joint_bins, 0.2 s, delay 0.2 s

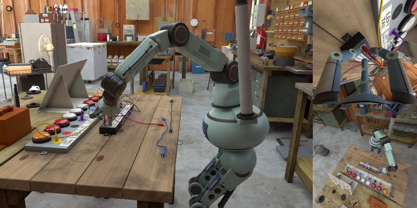R joints -41 49 73 -48 71 126, 526 259 71, 31 -58 -76, 36 -67 65, 26, tips 0 -21 146, 19 10 146, -19 11 147. Torso joints 266. Base. Camera 200 1369 464, 9 -96 -27, -100 -9 1

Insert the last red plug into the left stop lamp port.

124 122 117 139 147 100 49 128 128 128 128 128 128 128 128 128 128 128 128 128
